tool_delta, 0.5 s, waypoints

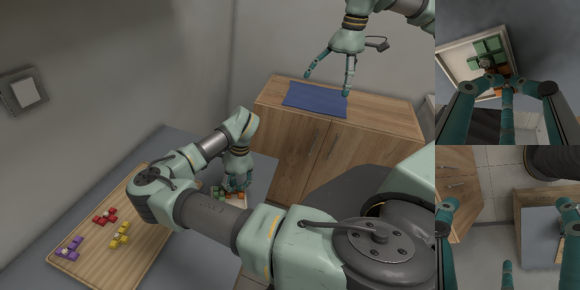R 371 312 705, 0 100 0, -85 0 -53, 142, tips 0 -82 147, 71 41 147, -71 41 147. L 75 594 512, 1 100 -2, -22 2 98, 10, tips 0 13 147, 12 -7 147, -11 -7 147. Base. Camera 1453, 2 64 77, 100 -3 0

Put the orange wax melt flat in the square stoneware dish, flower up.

R500500500500500500500 L500500500500500500511t500505500i505497500m495497500 B500500500
